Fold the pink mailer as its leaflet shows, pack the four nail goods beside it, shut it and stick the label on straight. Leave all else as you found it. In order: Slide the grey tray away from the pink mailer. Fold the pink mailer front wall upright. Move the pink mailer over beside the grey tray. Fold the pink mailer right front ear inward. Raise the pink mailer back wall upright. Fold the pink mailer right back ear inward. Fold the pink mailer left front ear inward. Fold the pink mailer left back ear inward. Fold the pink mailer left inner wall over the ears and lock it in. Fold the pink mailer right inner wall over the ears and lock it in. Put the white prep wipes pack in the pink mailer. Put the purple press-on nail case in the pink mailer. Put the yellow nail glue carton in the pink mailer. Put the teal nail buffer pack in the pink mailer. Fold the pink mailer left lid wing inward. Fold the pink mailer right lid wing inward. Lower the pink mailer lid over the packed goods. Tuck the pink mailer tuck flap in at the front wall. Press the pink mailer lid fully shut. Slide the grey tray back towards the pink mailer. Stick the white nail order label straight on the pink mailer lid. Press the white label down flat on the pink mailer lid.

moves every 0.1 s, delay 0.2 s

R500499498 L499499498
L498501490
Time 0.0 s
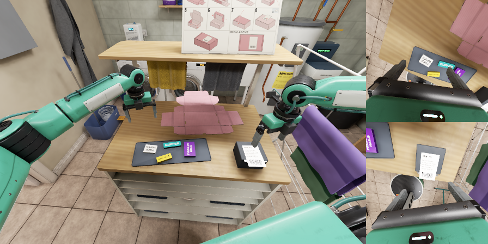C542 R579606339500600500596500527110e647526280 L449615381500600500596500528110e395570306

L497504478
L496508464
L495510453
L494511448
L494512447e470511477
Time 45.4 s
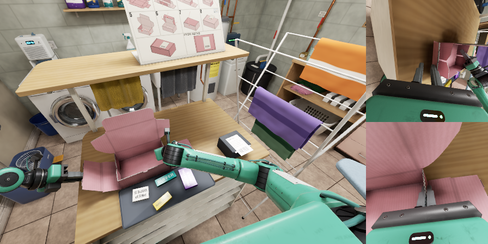C542 R473653367469569566591500543002e580633317 L398642323554573543573434519028e340578214

L524496518496498509512
L522500517495497512500e505504539
R497507498501498500500 L525503518495497514504
L523503519496497517500
L521503518497497518500
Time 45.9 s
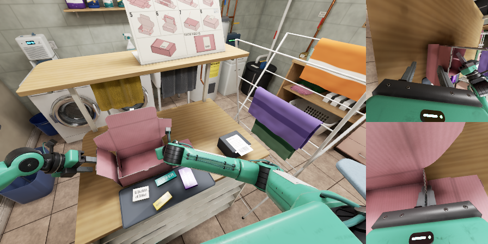C542 R474653368470569566591500541002e581633317 L408636331546579541578442524056e341580229

L520504517499497516500
R494508495 L524511518500496515500
L525518520502496514500
L524524519502496514500
R500502501499499501500 L501500501498500500500
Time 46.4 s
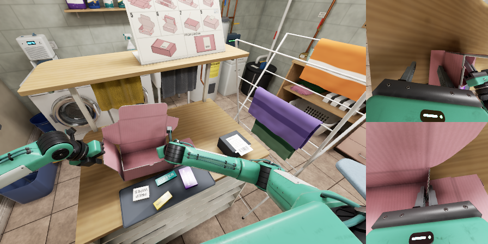C542 R476653370472569567592499540008e582632318 L417635340524588540588463529058e346582248

hold
hold
L501501499
hold
hold
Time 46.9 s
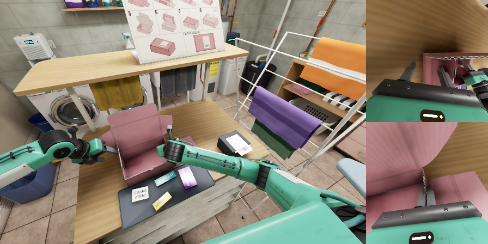C542 R477652370474570566593499537002e581632316 L419634341526587541588461528060e346582246

hold
L500500499500500501497
L505499500500498501500
R500503499 L514498502500495502503
R500504499 L520500505500494504500
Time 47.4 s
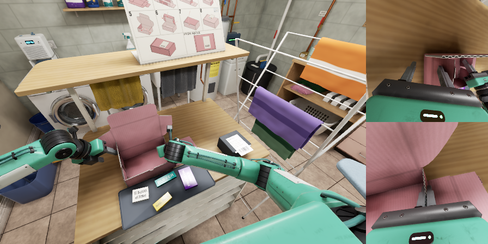C542 R477652369473570566592499538002e581632316 L418634340522588541589464529057e346582247

L520505509500496506500
L518510510501497507500
L515514508501497508500
L511514505501498507500
L506508503
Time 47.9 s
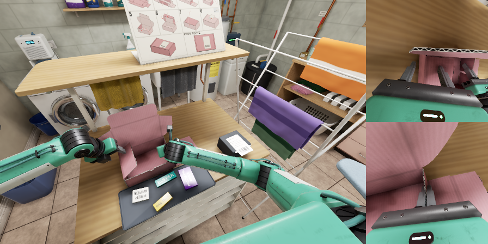C542 R477652369473570566592499538002e581632316 L426636344511590543589472536059e351585258

hold
hold
hold
L501507501502500502500
L500513503504499505497e504505504
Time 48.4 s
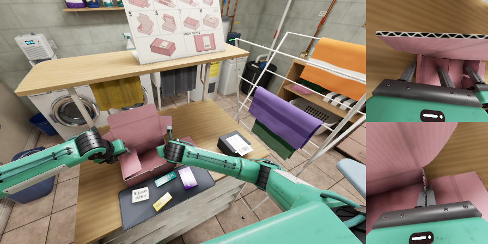C542 R477652369473570566592499538002e581632316 L429640345505590544590477537060e354588263

L500514503504498507500
L501512502503498508490
L500512501503497509500
L498511500503496509492
L496510499502496509500
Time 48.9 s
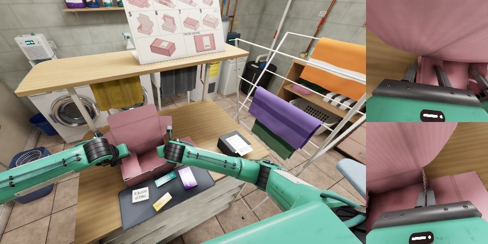C542 R476653369473570566592499538002e581632316 L429646347496587549591483538050e356591265

L495509499501496509496
R500502500 L494509500500496509500
R499499501 L493509499499496508500
L497511499498496506500
L501513499498497504494
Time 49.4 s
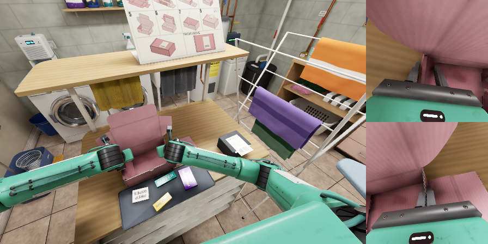C542 R476653369473570566592499538002e581632316 L427651347479583551590496544038e361594270

L502508498
L499502497500499501491
L497499497
L496499497500500501490e498496500
L495499497499500501490
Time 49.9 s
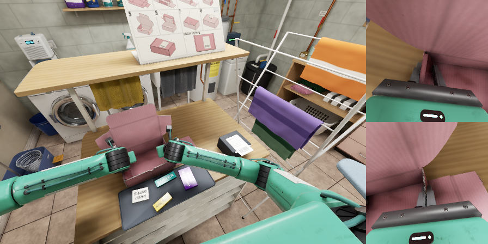C542 R476652369473570566592499539002e581632316 L426655346472583548588502548029e364597272

L495499497499500502490
L496498498500500502490
L496498498500500503491
L497499498499500503492
hold
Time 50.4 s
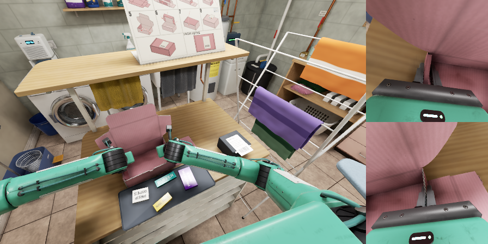C542 R476652369472570566592499539002e581632316 L425655346473583548588500548016e362595270

hold
hold
L500501500502499502500
L500503500503499503500
L500507499
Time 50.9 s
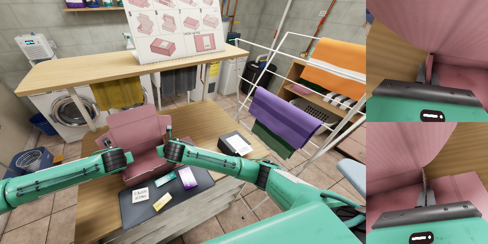C542 R476652369473570566592499539002e581632317 L424654345473583549588501547009e362595270

L500511499
L500513499
L500515499
L499517499
L499518499
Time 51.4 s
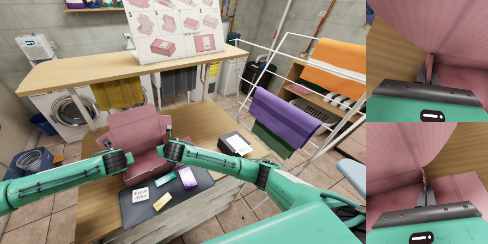C542 R476653370473570566592499539002e580632317 L424655346472582550588501548010e362596271

L499518499
hold
L499514499
L499511499
L499510499
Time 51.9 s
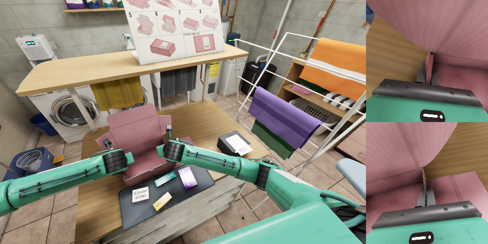C542 R476653370473570566592499539002e580632318 L424656346472582550588501548009e362596271

hold
hold
R501499501502500500516 L500507499501500503495
R501497500 L500505499
R502485498500498500500
R505471495496495499500
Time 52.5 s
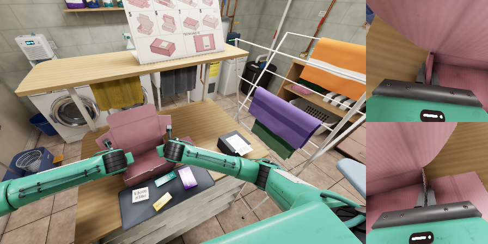C542 R476652370473570566592499539003e580632317 L424655346472582550588501548009e362596270

R509465495493493499500
R511467497491492500500e513479515 L499504499
R514479502488493503500 L497504501
R516492508486494506500 L494504504
R516498511485495507500 L490504507502501503500e498496500
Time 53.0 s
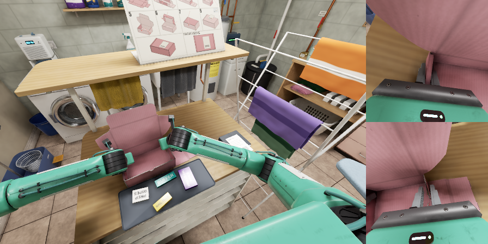C542 R480639368468576556588502548018e585625322 L424655346472582550588501548009e362596270

R514499511486496507500 L488504508502501503500
R513499512486496508500 L486504509502501502500
R513499511486496508500 L486504509502501502500
R514499511486495507500 L487504509502501503500
R516501511486495507488 L487504509502501503500
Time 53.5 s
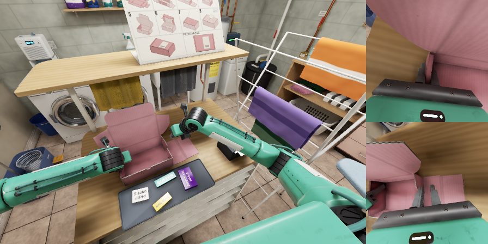C542 R488636374453583531581527552018e595620322 L420655349473582550589501546009e360594269

R521506513487495507500 L488504508502501502500
R526512515488495506500 L490504506
R530516516489495505500 L493504503503500501500
R532519516490495505500 L496504501504500499500
R529524514491495504500 L497504500504500497500
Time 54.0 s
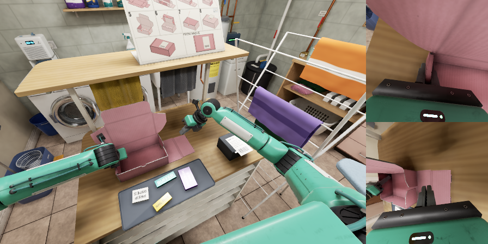C542 R498639381440580505571550549002e600618321 L415655353475582551590501543009e358593268

R524527512493496503500 L497504500505500496500
R511527505496498501500 L497504501504500497500
R501525500 L497504501504500499500
R498515499
R499504499
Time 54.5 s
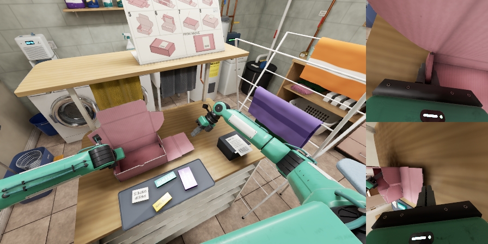C542 R512652388435575488563562546002e601619319 L414655353480582553590494544009e356593264

R499500499500500500500
L498504501
hold
R499501495 L498504501503501499500
R497502491499501499500 L498504501504501498500
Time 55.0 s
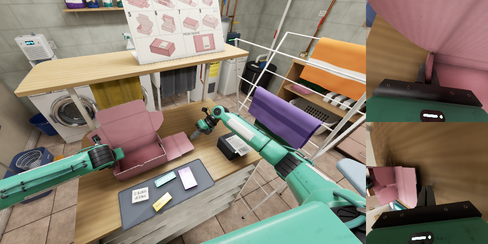C542 R511656388435575488563562546002e600621318 L414655353480582553590493544009e356593264

R490501489 L498504501504500498500
R482498490499500500500 L498504501503500500500
R484491492 L498504501501500504500
R489482495 L499504501499500508500e507500512
R491478495 L499505501499500509500e508499514
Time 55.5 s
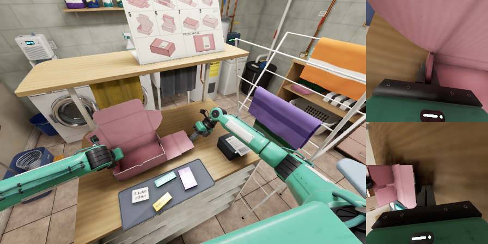C542 R509657384435575488564562545002e600622317 L414655353483582555589489543009e355593262

R488475493500500501508 L500504501499501508500
R484471490499499503500 L499504501500501505500
R478468488498499504523 L499504501502500503500
R473473488
R470480491500500499518
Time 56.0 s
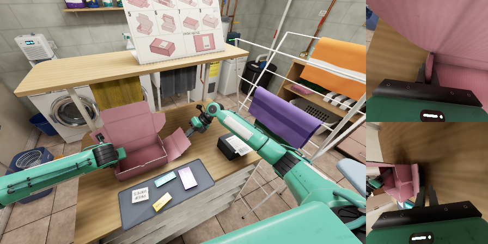C542 R501644380434574487563564544010e599620319 L415655353475582551590501543009e358592267

R469489493503501495500
R470496494505502492512
R473500494506503489500
R474501496508503487500
R476501497510504487500
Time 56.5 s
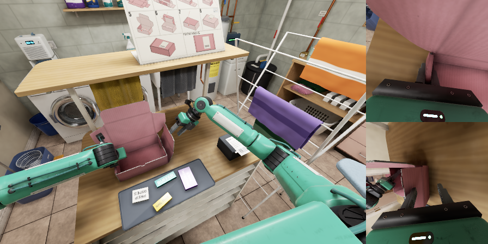C542 R487635376436576488565561545055e590618325 L415655353475582551590501543009e358592268

R477501497511504487500
R476503497511504490500
R475506497510503494503
R479509498509502497503e484500503
R484511498509502499500
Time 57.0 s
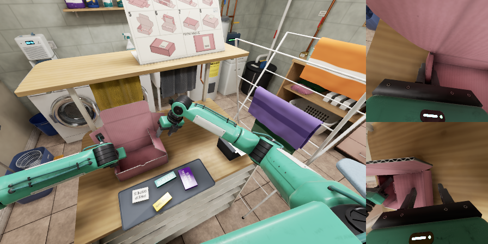C542 R472637374457590508581534549057e577615332 L414655353474582550590501544009e358592268

R490512500508502500500
R494513500507501501496
R496512501508502500500
R498511501508503498493
R499511500508503497500
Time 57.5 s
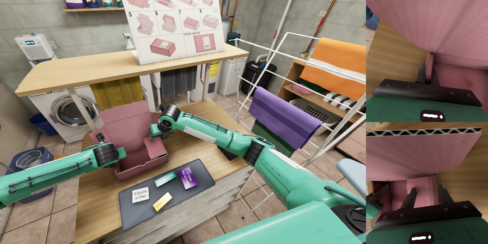C542 R465642374460589523583524550056e572617332 L414655353474582550590501544009e359592268

R501511501509503497492
R503511503508504496500
R504511504507504495496
R505510505506504495500
R505510505505504495500
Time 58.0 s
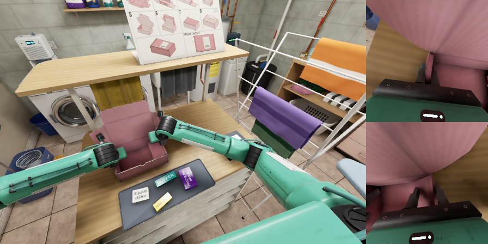C542 R464647374465585539586513549042e571619330 L415655353474582550590501544009e359592268

R502512502504504496500
R500513499502503496494
R501510498
R503503500500501499492
R504499501
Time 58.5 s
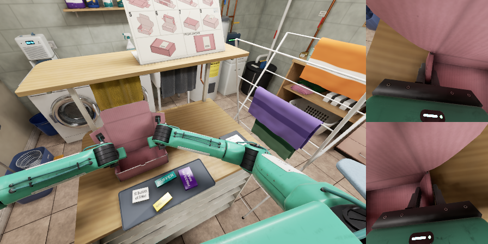C542 R465654376476584549590501543032e568621329 L415655353474582550590501544009e359592268

R505498502500500500490
R505498502501500499490
R504498502501500498490
R504498502500501498490
R503498501500501499492
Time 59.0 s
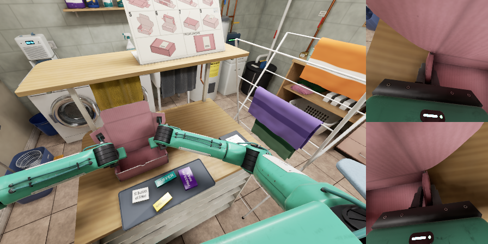C542 R466654376475584549590501543020e569622329 L415655353474582551590501544009e359592268

R502498501501500499493
hold
hold
R500501499502500501500
R500503499503500502500
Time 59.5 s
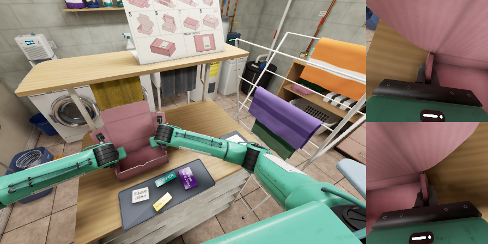C542 R467654376477584549590500543009e570621329 L415655353474582551590501544009e359592268

R500506499503500501500
R500510499
R500513499
R500516499
R500517499500501501508e501504497
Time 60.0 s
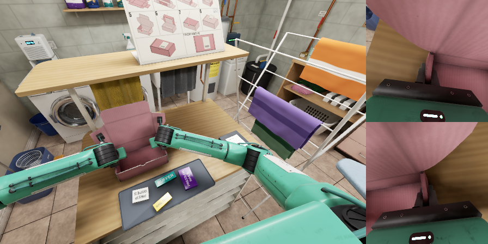C542 R467654377476582552590500543009e570622329 L414656353474582551590501544009e359592268

R500518498
R500517499
R500514499
R500511500502500501500
R500507500
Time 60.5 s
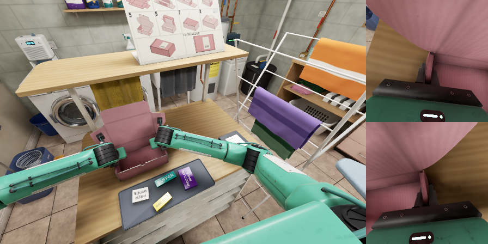C542 R467656377476583551591500542010e570622329 L414656354474582551590501544009e358592269

hold
hold
R499503500502500501526 L500502497502501502527
R499497499502499501500 L501499495501501501500
R500486497503496503500 L503489492498501499500
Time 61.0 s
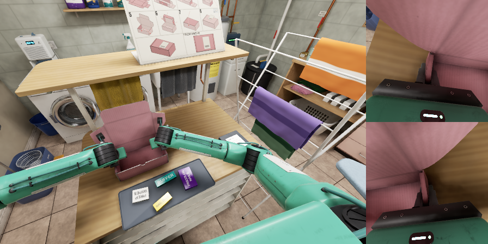C542 R467656377477583551591500542009e570621329 L415655354474582551590501544009e359592268

R503473494503493504500 L505477491494500498500
R507459490502490505500 L507464490490500496500
R510454489502488506500e525482507 L510459486487501494540
R513461494502486507500 L516464479485501493540
R516473499502484507500 L523474473485502494528e503486510
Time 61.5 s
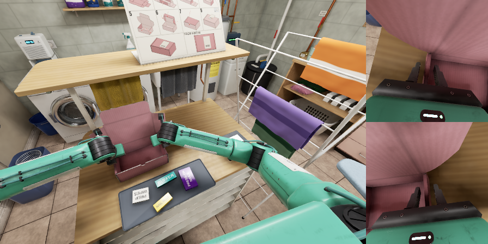C542 R469645374468580550586503551035e576618329 L416647349478588542590502543036e357587267

R518484503502483507500 L531486468486503495500e505493511
R520490504502483507500 L536496464488504495500e508501511
R520494504502483507500 L536500462489504496500
R520493505502483508500 L535501462489504496500
R520494505502483508500 L536503462489505496500
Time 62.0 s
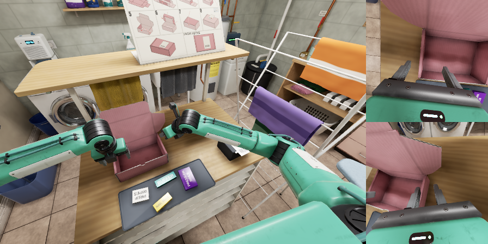C542 R477631374444573540566510574035e595610328 L430635334490598519592502539085e358582272

R520493505502483507500 L535508463490505496500
R519492505502483507500 L530519468493505497500
R517491505502483507500 L524528474496505498500e512516506
R510490506502483507500 L516526481498504499500e509514503
R502488509502483508500 L510519487500503500500
